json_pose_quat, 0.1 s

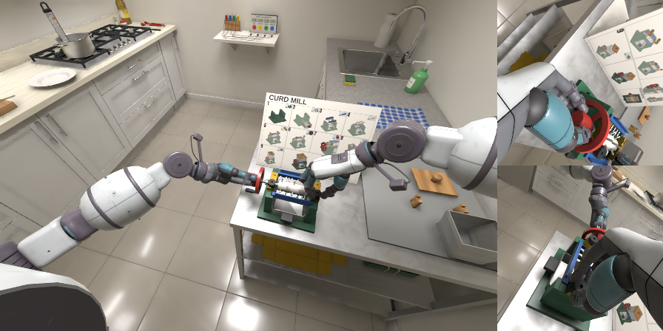R 479 -142 1034, -1 0 -100, 15 99 0, 14, tips 22 42 153, 34 75 154, 8 77 154. L 529 65 994, -11 -99 -1, -50 5 86, 21, tips 21 -38 153, 34 -80 154, 8 -80 154. Base. Camera 106 12 1545, 66 11 -75, 16 -99 0
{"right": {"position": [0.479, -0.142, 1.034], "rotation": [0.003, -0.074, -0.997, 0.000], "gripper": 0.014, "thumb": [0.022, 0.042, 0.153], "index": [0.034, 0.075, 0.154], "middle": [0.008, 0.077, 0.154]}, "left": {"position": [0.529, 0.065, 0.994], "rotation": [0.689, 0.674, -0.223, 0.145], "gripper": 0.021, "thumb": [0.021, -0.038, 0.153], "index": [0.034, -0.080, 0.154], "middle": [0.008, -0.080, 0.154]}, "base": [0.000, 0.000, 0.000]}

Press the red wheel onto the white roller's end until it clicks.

{"right": {"gripper": 0.000, "thumb": [0.023, 0.060, 0.147], "index": [0.032, 0.066, 0.151], "middle": [0.008, 0.069, 0.151]}, "left": {"position": [0.528, 0.060, 0.994], "gripper": 0.006, "thumb": [0.024, -0.068, 0.142], "index": [0.031, -0.063, 0.149], "middle": [0.008, -0.065, 0.148]}}
